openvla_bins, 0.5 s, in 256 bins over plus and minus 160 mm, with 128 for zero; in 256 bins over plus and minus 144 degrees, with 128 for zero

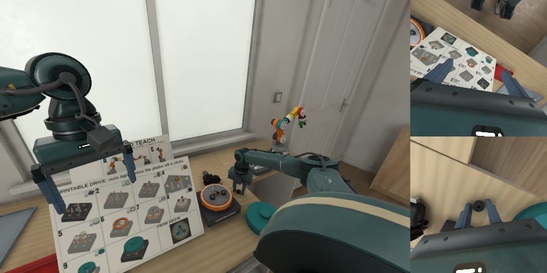R 170 275 762, 0 91 41, 88 20 -44, 32. L -210 105 302, 0 91 40, -74 27 -62, 110. Base. Camera 574, 0 -91 -40

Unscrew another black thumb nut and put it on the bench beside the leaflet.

128 120 124 128 128 128 80 128 128 128 128 128 128 255 128 128 128
